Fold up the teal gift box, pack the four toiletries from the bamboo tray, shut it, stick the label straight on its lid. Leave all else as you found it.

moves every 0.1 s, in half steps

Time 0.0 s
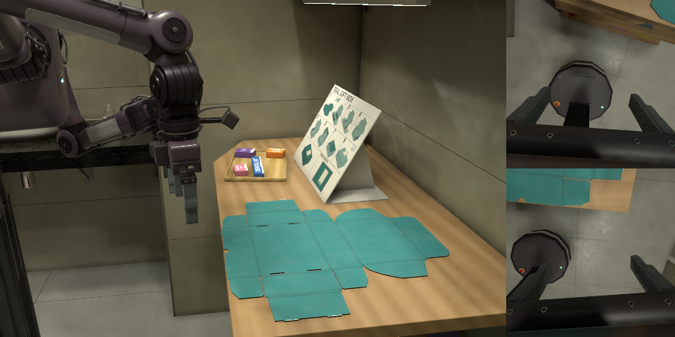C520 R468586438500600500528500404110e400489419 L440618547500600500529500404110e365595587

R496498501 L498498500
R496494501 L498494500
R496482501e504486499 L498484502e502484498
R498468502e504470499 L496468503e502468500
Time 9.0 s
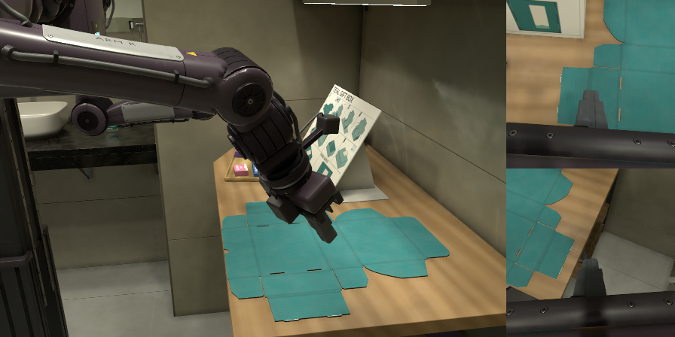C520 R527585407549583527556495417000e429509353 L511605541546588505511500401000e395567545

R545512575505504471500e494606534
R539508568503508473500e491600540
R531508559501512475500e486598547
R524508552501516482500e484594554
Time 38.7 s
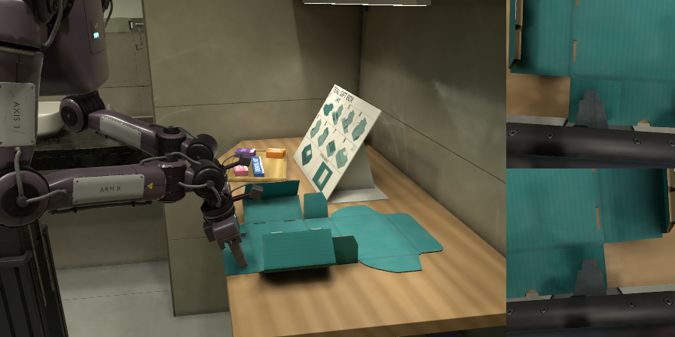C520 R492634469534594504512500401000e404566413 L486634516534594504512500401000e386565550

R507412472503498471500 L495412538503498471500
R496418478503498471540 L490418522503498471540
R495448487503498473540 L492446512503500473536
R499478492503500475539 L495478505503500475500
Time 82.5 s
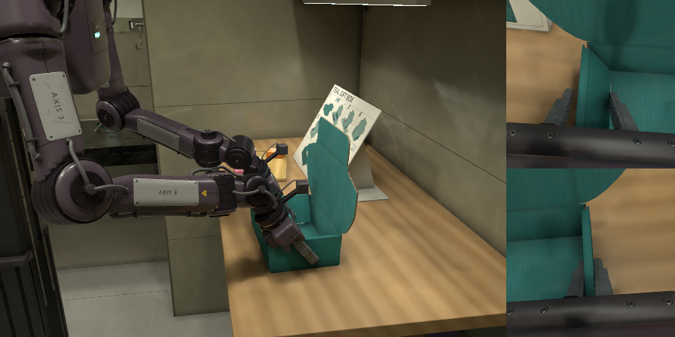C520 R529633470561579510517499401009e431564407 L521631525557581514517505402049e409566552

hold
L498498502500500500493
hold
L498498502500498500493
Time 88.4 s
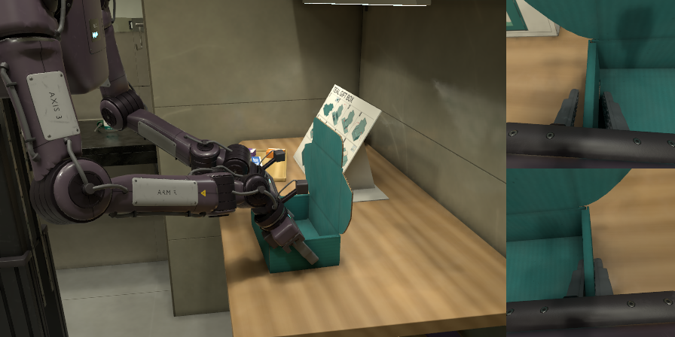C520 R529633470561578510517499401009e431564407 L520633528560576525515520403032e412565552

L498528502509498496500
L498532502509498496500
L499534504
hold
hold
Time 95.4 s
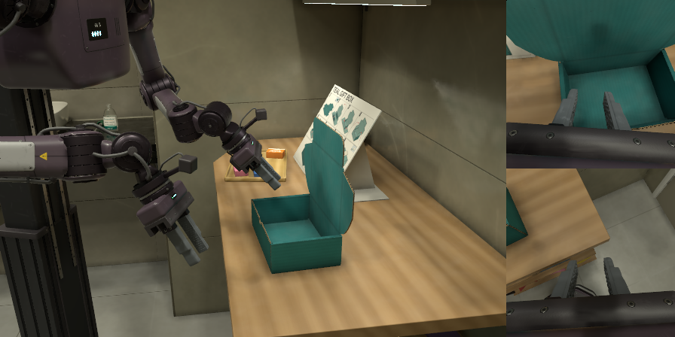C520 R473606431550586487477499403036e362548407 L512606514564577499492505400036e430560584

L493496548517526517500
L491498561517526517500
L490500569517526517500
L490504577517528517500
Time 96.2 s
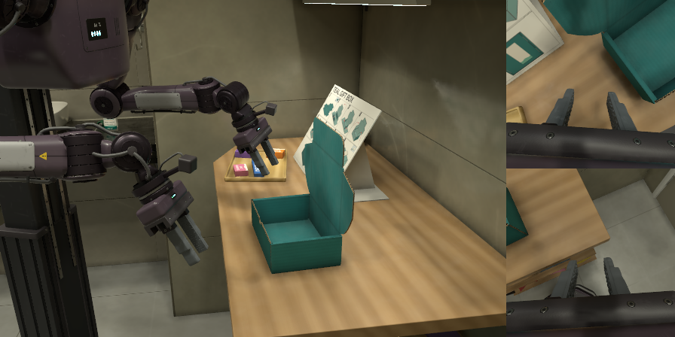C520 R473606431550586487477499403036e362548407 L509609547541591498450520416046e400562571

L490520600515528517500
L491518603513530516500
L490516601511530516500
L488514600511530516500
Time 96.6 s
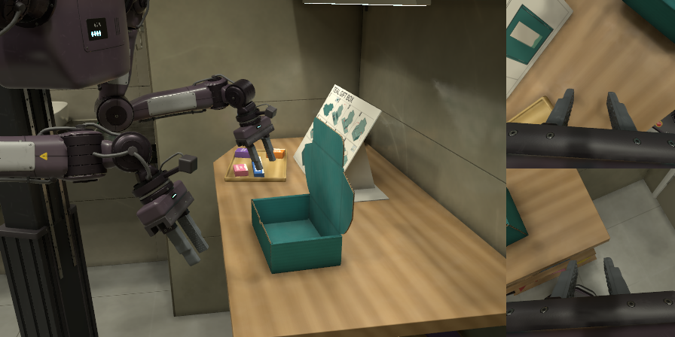C520 R473606431550586487477499403036e362548407 L507613569529596498430520432046e407566550

L488510600511532514500
L488506598509532515500
L490502598507532515500
L490498598507532513500e588494502
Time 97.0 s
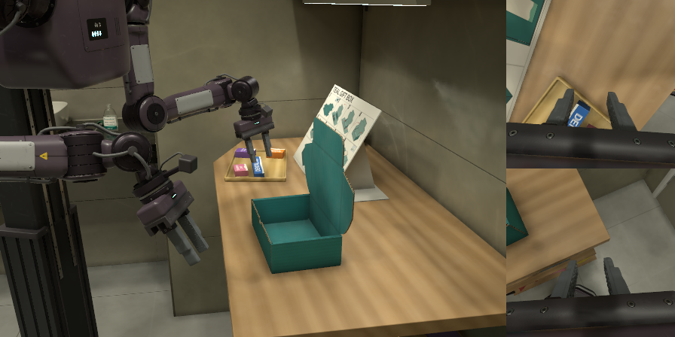C520 R473606431550586487477499403036e362548407 L504615589518598496413514453046e429567542

L490494601507532513500e568494526
L489490606507532513500
L490492608507532513500
L491498603507532513500e524494585
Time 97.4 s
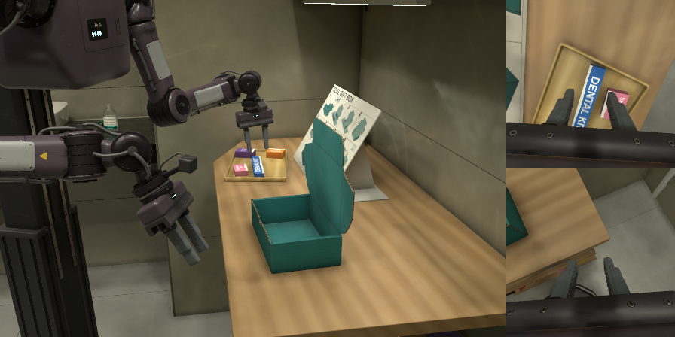C520 R473606431550586487477499403036e361548407 L502615611508600496403507477046e443565551

L492514587508532513500e496496588
L492526565508530513500e482496587
L494518534505518507500
L498504509502506502500
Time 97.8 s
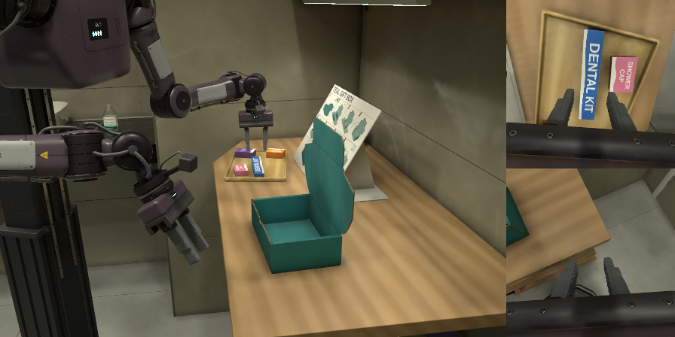C520 R473606431550586487477498403036e361548407 L500619622500600499400500495046e442564567

hold
hold
hold
L498498500
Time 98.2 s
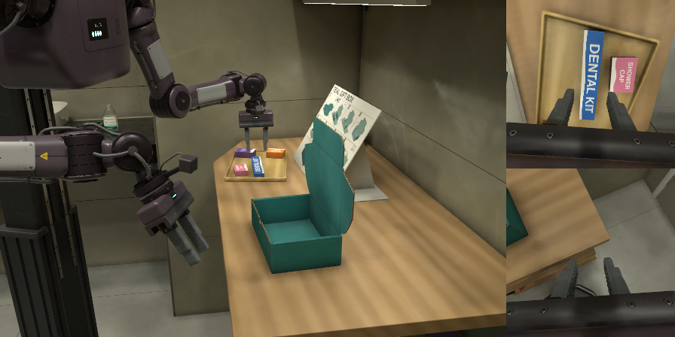C520 R473606431550586487477499403036e362548407 L501619622500600500400500495046e441564567

hold
L500496500
hold
L500498498
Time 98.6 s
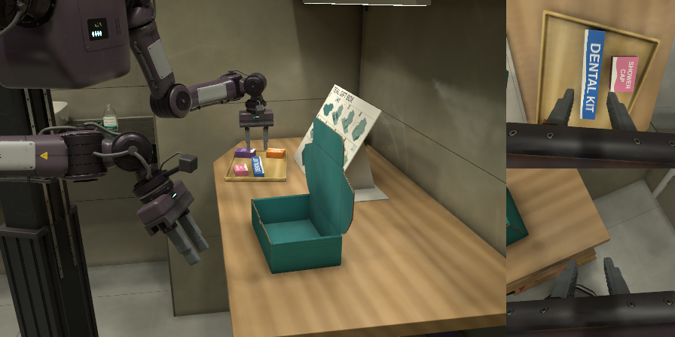C520 R473606431550586487477499403036e362548407 L501619622500600500400500494046e441564567

hold
hold
L500536498
L500572498
L494568501
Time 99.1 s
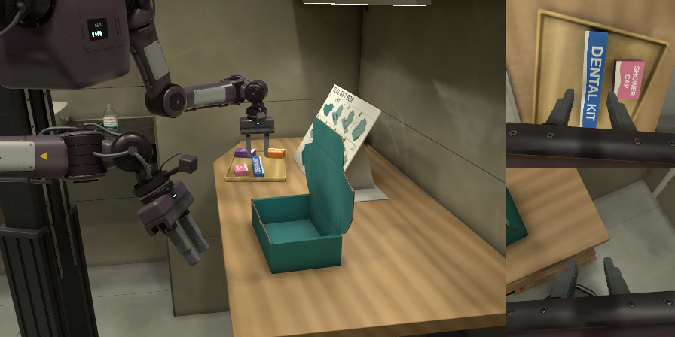C520 R473606431550586487477499403036e361548407 L501627622499600500400499494046e436563573

L496542501
L498522498
L498512498
L498504498
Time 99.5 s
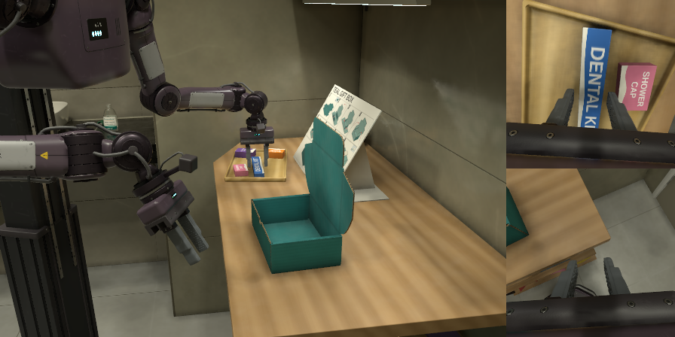C520 R473606431550586487477499403036e362548407 L501634622500600500400500494046e433563577

hold
hold
L498498500500500500496
hold
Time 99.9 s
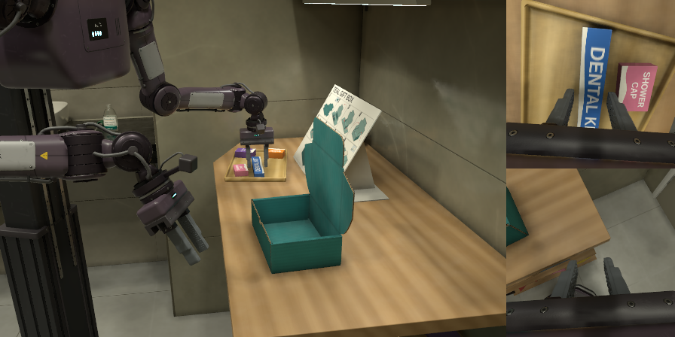C520 R473606431550586487477499403036e362548407 L501634622500600500400500494046e432563578

hold
hold
L498498498500500500496
hold
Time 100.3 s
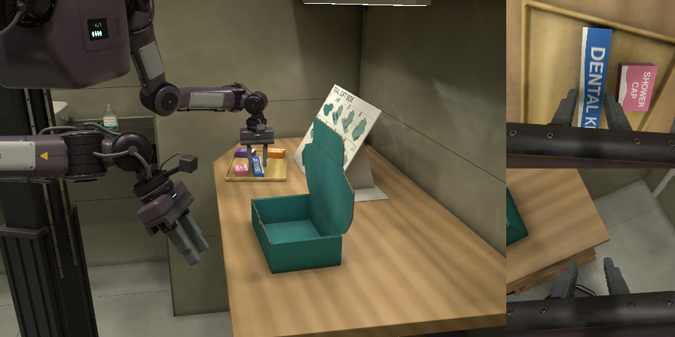C520 R473606431550586487477499403036e362548407 L501634622500600500400500494038e432563578

L498498498500500500496
hold
L500498498500500500496
hold
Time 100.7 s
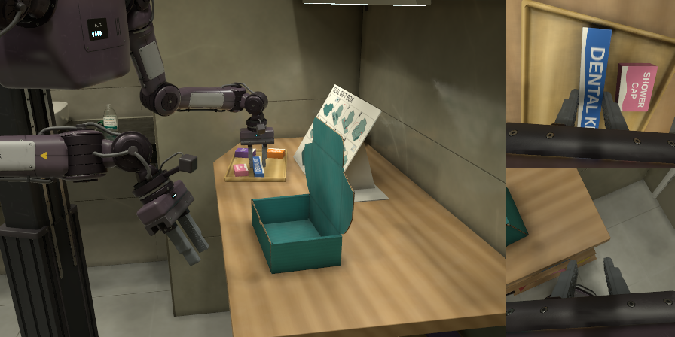C520 R473606431550586487477499403036e362548407 L501634622499600500400499494032e433563578

L498498498500500498496
hold
L498496498500500500496
L498490500
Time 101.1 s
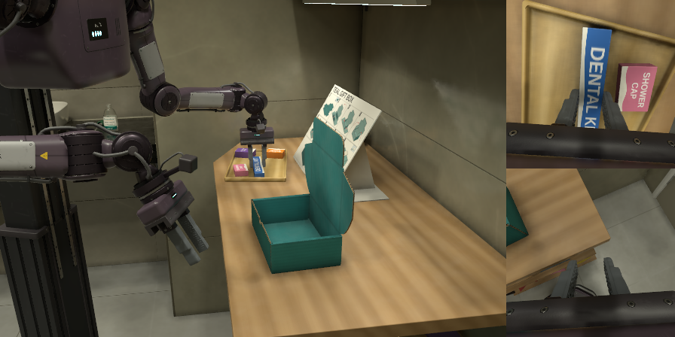C520 R473606431550586487477499403036e362548407 L501634622500600499400500494031e432563577

L498480500
L498466498
L498458498
L498472498
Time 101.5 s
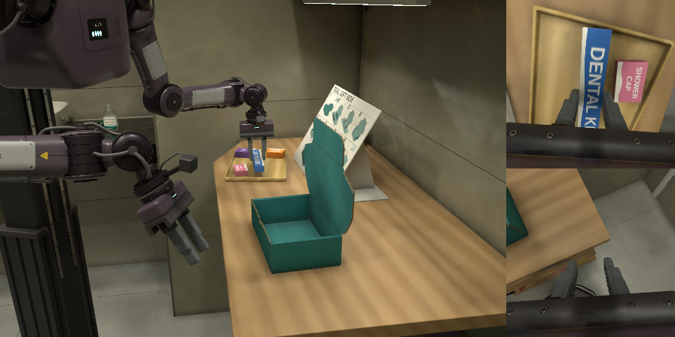C520 R473606431550586487477499403036e362548407 L501627622500600500400500494031e435563574

hold
L498498498
hold
L499494492500500498500
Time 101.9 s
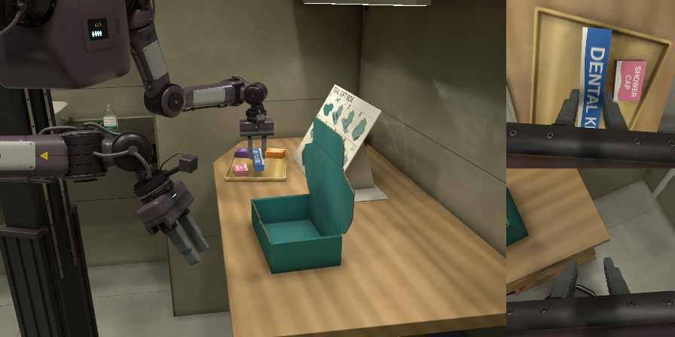C520 R473606431550586487477499403036e362548407 L501626622500600499400500494031e436563573

L503480461500498490500
L506466426499496482500
L508474401498494480500
L510488392498494480500
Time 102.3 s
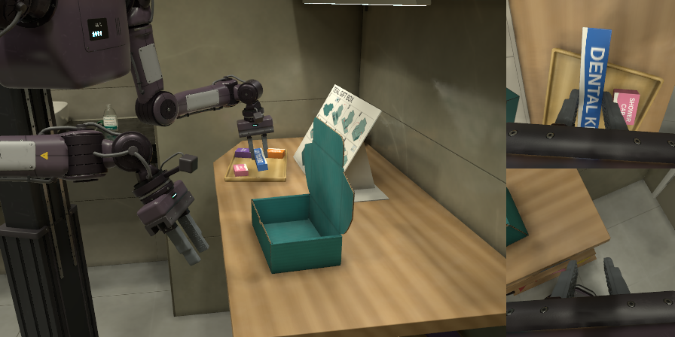C520 R473606431550586487477499403036e361548407 L503622605513599499401513491031e433567559

L510494390496496480500
L511494394497498482500
L511490394497498484500
L510484392497498484500e423494490
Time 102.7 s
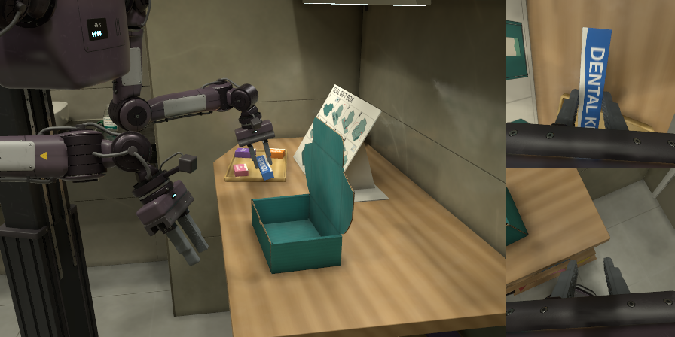C520 R473606431550586487477499403036e362548407 L506620582525597498404525488031e417567552

L510480392497498486500
L508480393498498490500
L506484393497498494500
L506488393498498498500
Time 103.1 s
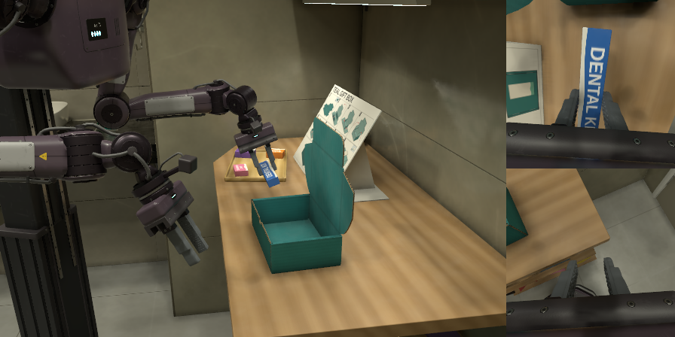C520 R473606431550586487477499403036e362548407 L508616558531595498406530486031e404565556

L505490395499498504500
L503494394500498508500
L504494393500498512500
L503492394501500514500
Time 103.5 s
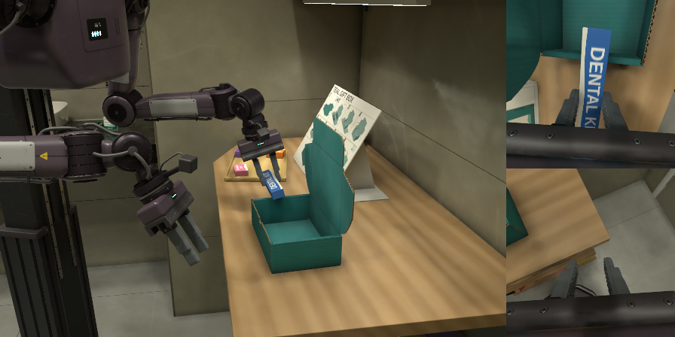C520 R473606431550586487477499403036e362548407 L510614534524597499404523484031e410566563

L503486394499500516500
L501484394499498518500
L501482396501498518500
L503484398501498516500
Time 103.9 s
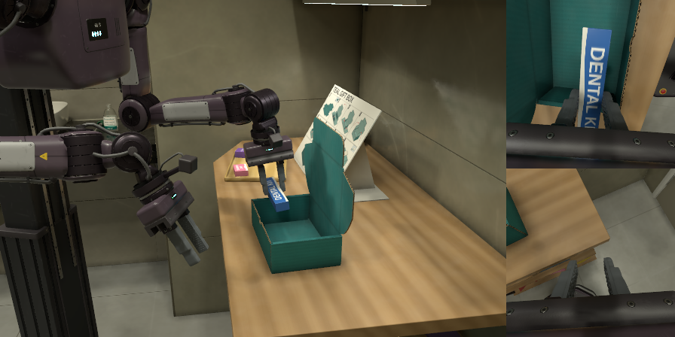C520 R473606431550586487477499403036e362548407 L510611511511599500402510483031e424568553

L502500402499498518500
L500516413499498518500
L501512449500500512500
L499502486
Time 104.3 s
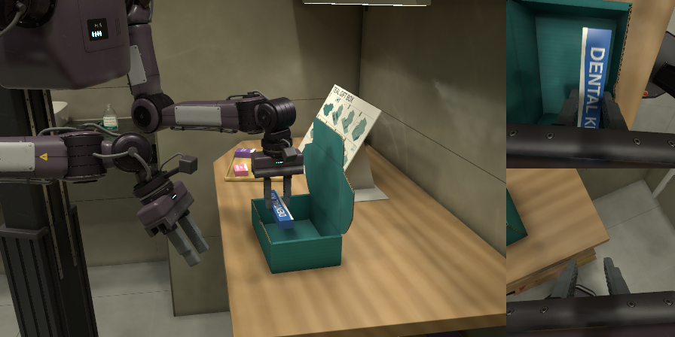C520 R473606430550586487477499403036e361548407 L511613495499600501401500483031e435566542

hold
hold
hold
hold
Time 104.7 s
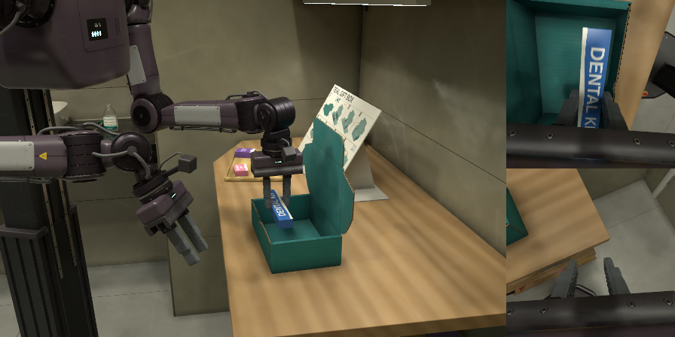C520 R473606431550586487477499403036e361548407 L511613496500600500401500483031e434566542

L500500502
L500500502
hold
hold
hold
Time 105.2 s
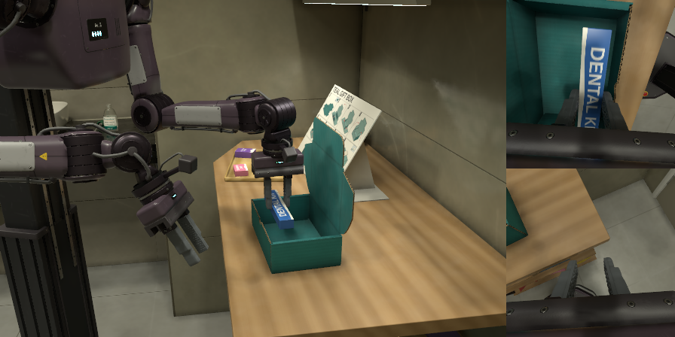C520 R473606431550586487477499403036e361548407 L511613496500600500401500483031e435566542

L498538502
L498576502
L499584504
L500574502
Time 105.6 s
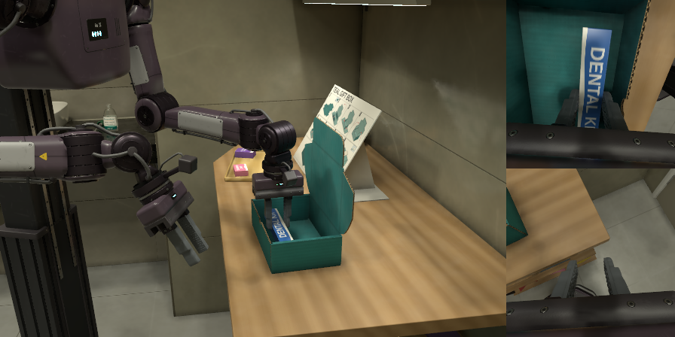C520 R473606431550586487477499403036e361548407 L511628496499600500402500483031e436566545

L498554502
L498530502498500498510
L498512502500500498507
L496504503500500500500
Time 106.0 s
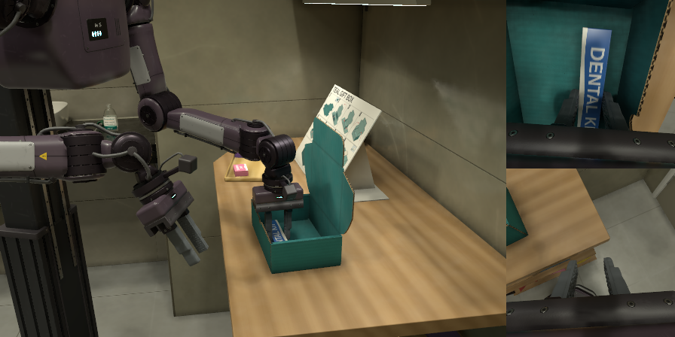C520 R473606431550586487477499403036e361548407 L511635496500600500402500483039e438566547

hold
hold
hold
hold
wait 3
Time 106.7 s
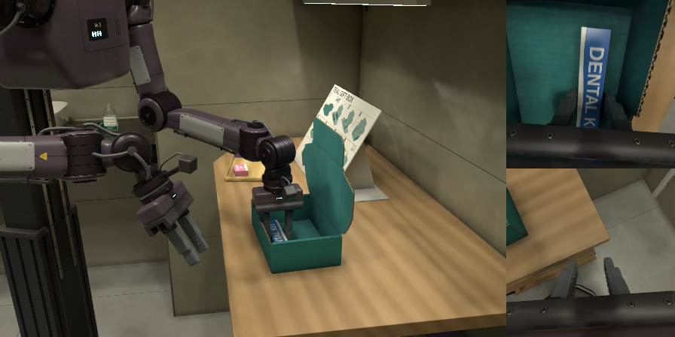C520 R473606431550586487477499403036e361548407 L511635496500600500402500483038e438566546

L500452502
L499410504500498498506
L496406523501494494500
L492424546502490487510
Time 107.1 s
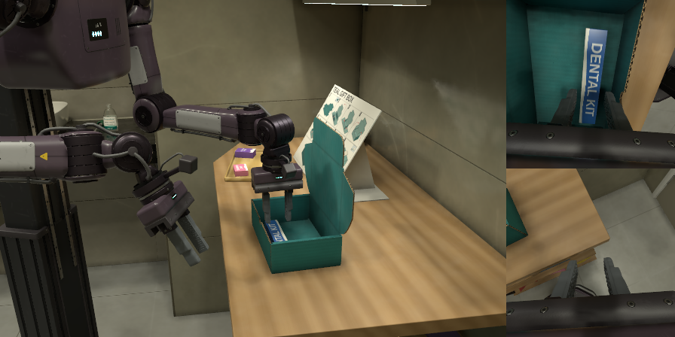C520 R473606430550586487477499403036e361548407 L511620498502600500402502481042e434566546

L492456577503488483500
L490484600505488481505
L490500612504488479500
L490504610503490481503
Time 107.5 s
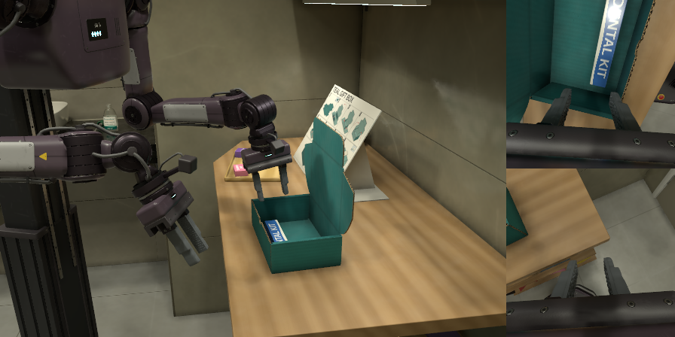C520 R473606431550586487477499403036e361548407 L509615517516599504405517472053e423567561

L490506608501490482500
L489506606501488482504
L489502606501486482500
L489500606499486482504
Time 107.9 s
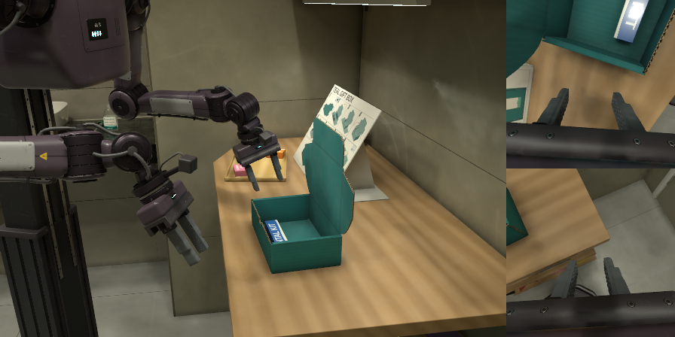C520 R473606431550586487477499403036e361548407 L507616541529595506412530464060e410563576

L487498606497484484500
L487496604495484485505
L489494604493482483500e436484483
L489494606491480485500e447492465
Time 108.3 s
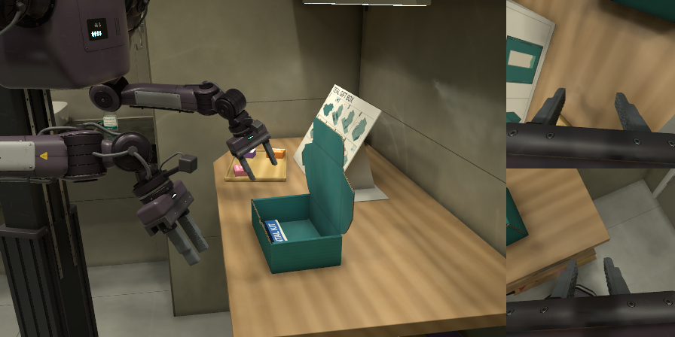C520 R473606431550586487477499403036e362548407 L505616564540591507421538452069e395558578

L487494606490478488500e467500453
L485496605488478490500e486506456
L485500605486478492500
L485502605483478495500
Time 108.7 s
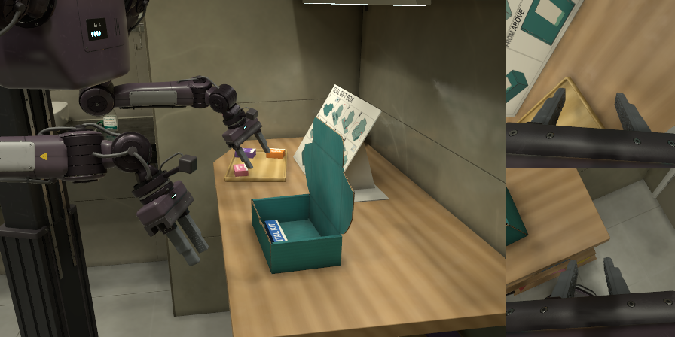C520 R473606431550586487477499403036e362548407 L502615587546588506434539436069e392559569

L483504605482478499500
L483504605482476501500
L485504607482478503500
L483502605483480505500
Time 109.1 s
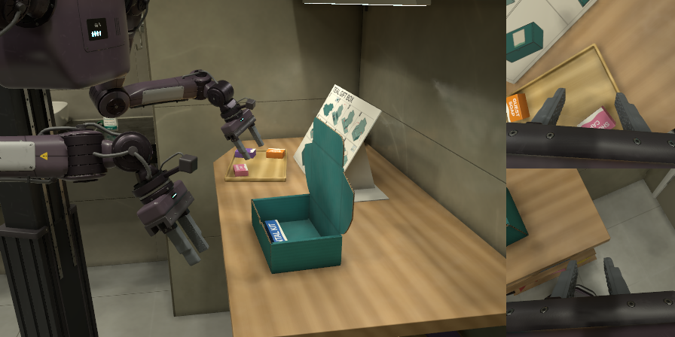C520 R473606431550586487477499403036e362548407 L499616610546589501446529421069e400561574

L483500603485480507500
L483498603485480507500
L483494603485482509500
L483492603488484510500e528450594
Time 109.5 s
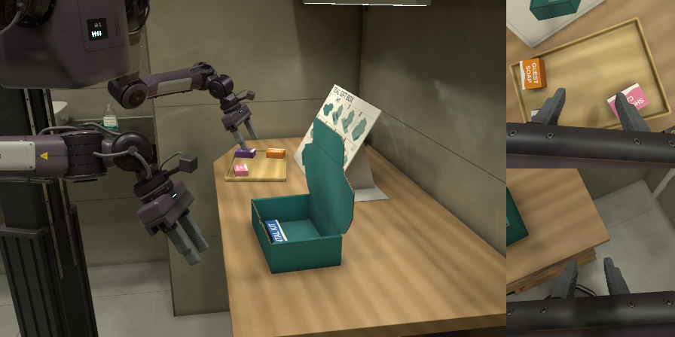C520 R473606431550586487477499403036e362548407 L495616633541591496457515411069e409557588

L483490603488484510500e518428607
L480494601488482510500e530426594
L481508595488480512500
L483520583490480512500
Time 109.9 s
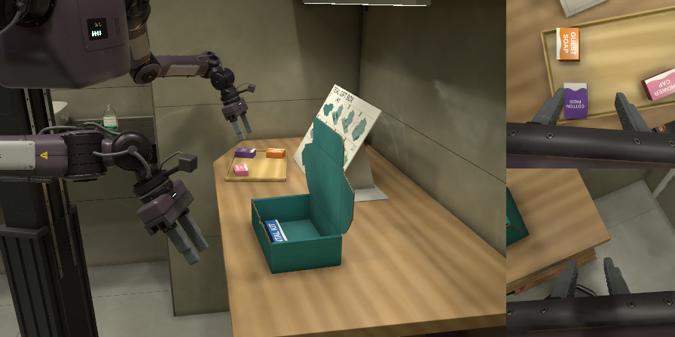C520 R473606431550586487477499403036e362548407 L492616656534594492469503405069e417542609

L489514549495488507500
L495504515
hold
L493498497
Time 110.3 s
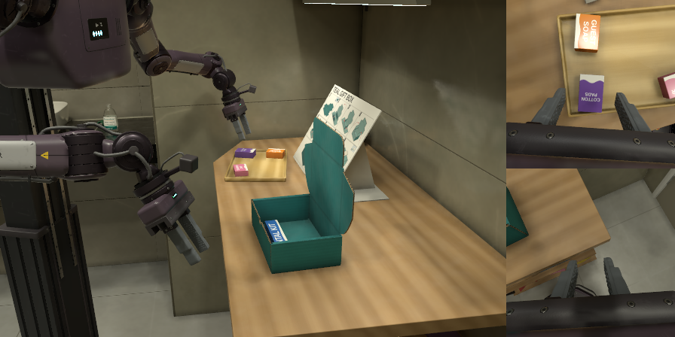C520 R473606431550586487477499403036e361548407 L491619662532594491474500404069e422539612

L496498499500498500500
hold
L500520500
L498558500
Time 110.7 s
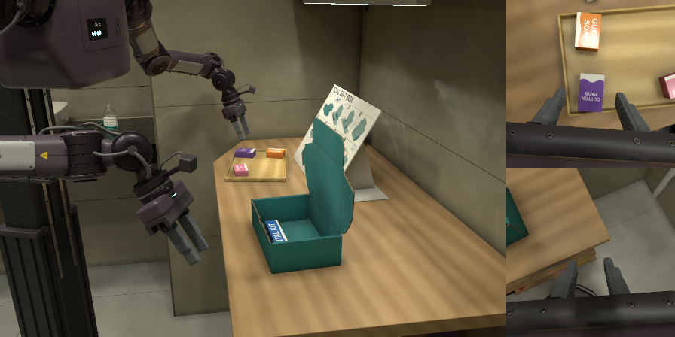C520 R473606431550586487477499403036e362548407 L490620662532594492475500403069e423539612

L498568500
L498550500
L498528500
L498516498
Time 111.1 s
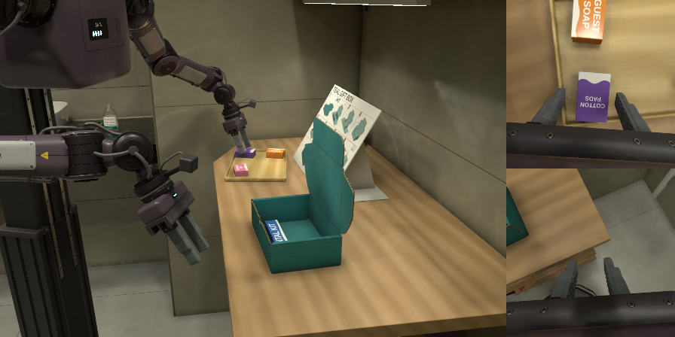C520 R473606431550586487477499403036e361548407 L491632662532594491475500403069e429539611

L498508498
hold
L498498498
L498498498500500500496
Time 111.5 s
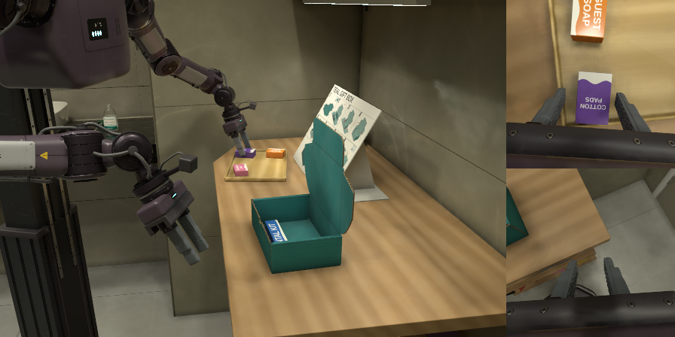C520 R473606431550586487477499403036e361548407 L490634662532595492474500403069e430539611

hold
L498496498
hold
L498498498500500500496
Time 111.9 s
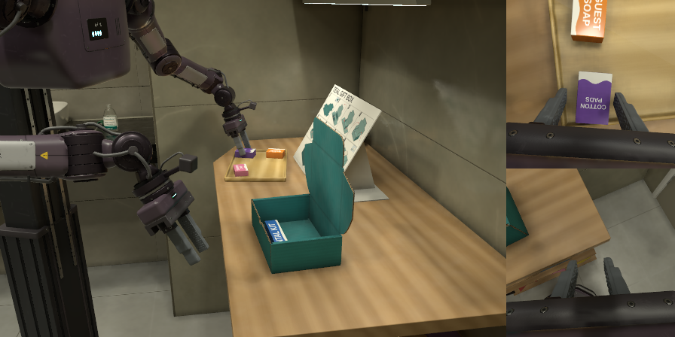C520 R473606431550586487477499403036e361548407 L490634662531595491474500403063e431539611

L498498498500500500496
L498496498500500500496
L498496498500500500496
L498498498500500500496
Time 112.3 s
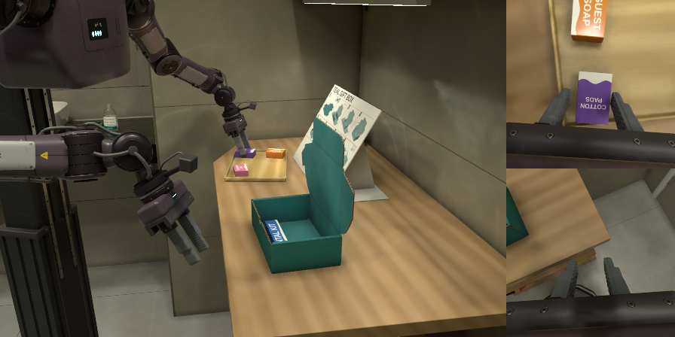C520 R473606431550586487477499403036e361548407 L490634662531595491475500403055e431538611

L498498498500500500496
L498498498500500500496
L498496498502500500496
L498496498502500500496
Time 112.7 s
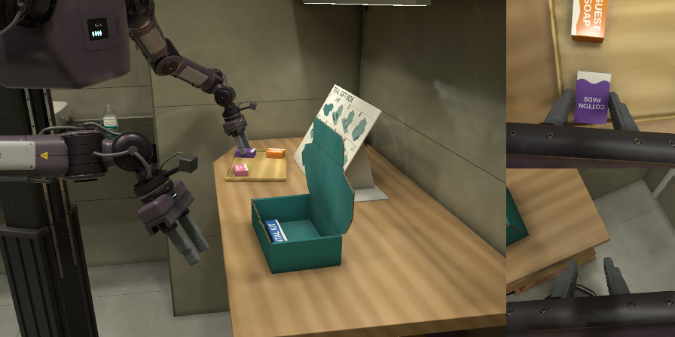C520 R473606431550586487477499403036e361548407 L491634663531595492474500403047e431539611

L495498497500500500496
L497498496500500498496
L500498498500500498496
L498498498
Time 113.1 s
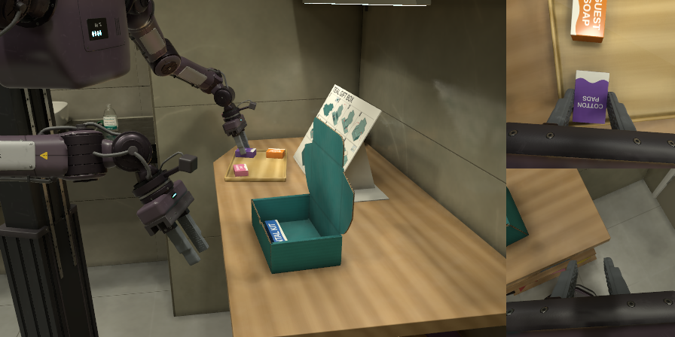C520 R473606431550586487477499403036e361548407 L490634662532594492474500403044e430539611

L498498498500500500496
hold
L498490498
L498480498500500500506
L497466496
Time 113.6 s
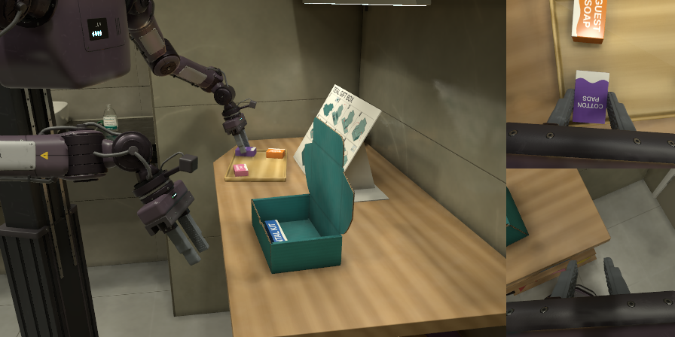C520 R473606431550586487477499403036e361548407 L491632663532595492475500403044e429539611

L495458497
L498470498
L498488498
L500496498
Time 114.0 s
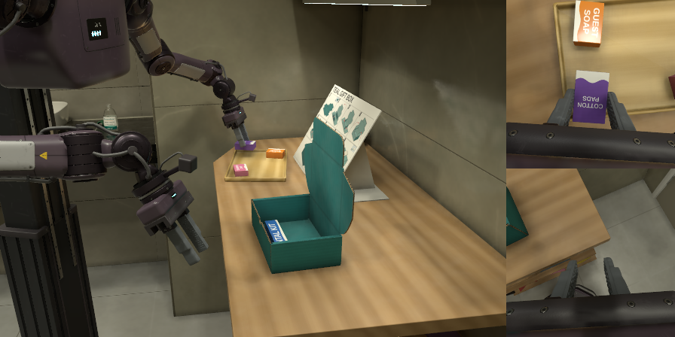C520 R473606431550586487477499403036e361548407 L490626662531595492474500403044e426539612

hold
hold
hold
L495496497
